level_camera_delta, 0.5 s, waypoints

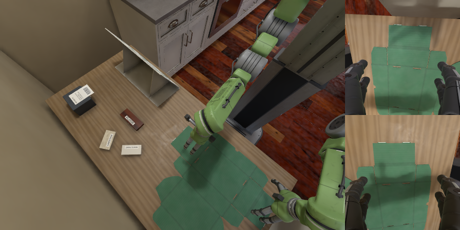R 136 678 193, 7 99 8, 68 -11 72, 126, tips 18 -74 147, 18 74 147, -18 74 147, -18 -74 147. L 390 682 -54, 4 100 8, -67 8 -74, 126, tips 18 74 147, 18 -74 147, -18 -74 147, -18 74 147. Base. Camera 1625, 2 91 41, 100 -2 0

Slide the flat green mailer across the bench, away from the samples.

Rr500500500 L508497497500502497500i500500500m500500500r500500500 B500500500
